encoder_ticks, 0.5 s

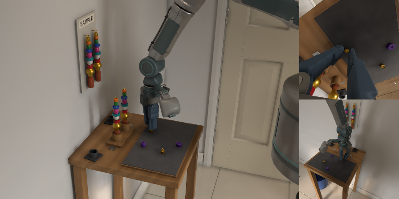R joints -7 67 86 4 29 -54, 616 83 844, -4 3 -100, -85 53 5, 17. Torso joints 364. Base. Camera -44 1178 1609, 47 -76 -45, -85 -53 1
1966,2815,3021,2096,2375,1429,17,364,0,0,2048

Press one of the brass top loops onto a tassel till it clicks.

1963,2840,3005,2098,2365,1429,17,364,0,0,2048
